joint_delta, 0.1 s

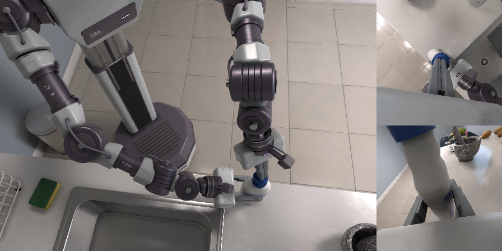R joints 56 11 -81 47 -2 14 -121, 740 74 100, 59 76 -26, 79 -61 -1, 45. L joints 97 8 -101 54 -66 -3 -54, 731 67 222, 41 -8 -91, -20 -98 0, 0. Torso joints 881. Camera 802 -168 957, -39 21 -90, 61 79 -7

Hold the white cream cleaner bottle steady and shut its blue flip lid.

R500502500504501498500495 L495457485417512526470500
